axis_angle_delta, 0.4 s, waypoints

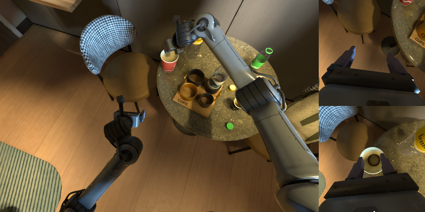R 747 -161 953, 50 11 -86, 22 -98 0, 49. L 452 78 901, 55 -15 -82, -26 -97 0, 91. Base. Camera 216 -9 1541, 36 -6 -93, -17 -99 0

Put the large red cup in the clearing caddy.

right position: 0.3 0.1 -0.3; rotation: -0.18 0.98 0.07 1.1
left position: -0.1 -0.1 0.0; rotation: -0.61 0.73 -0.31 0.1
base: 0.0 0.0 0.0
